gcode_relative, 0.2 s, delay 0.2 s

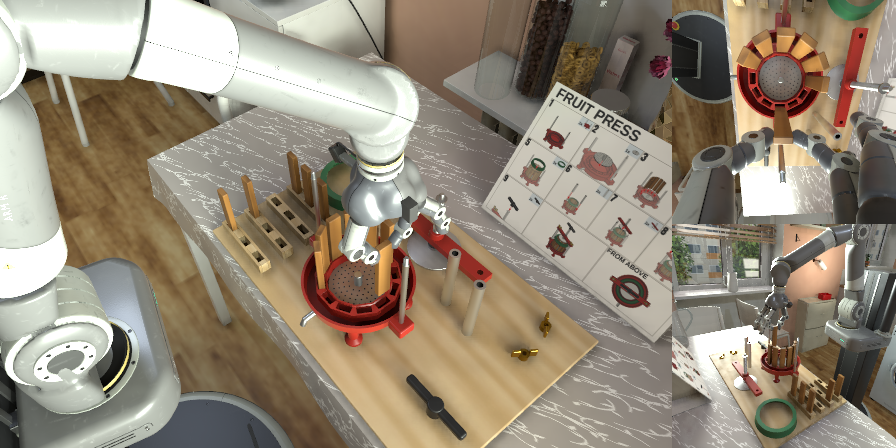R 520 -28 248, 6 2 -100, 98 21 6, 20, tips 0 -24 175, 30 95 176, 0 19 177, -30 94 176. Camera 265 -472 899, 24 60 -76, 90 -42 -5

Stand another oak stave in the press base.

G91 G1 X-0.5 Y-0.1 Z-2.2 A0.0 B0.0 C0.0 S4.7
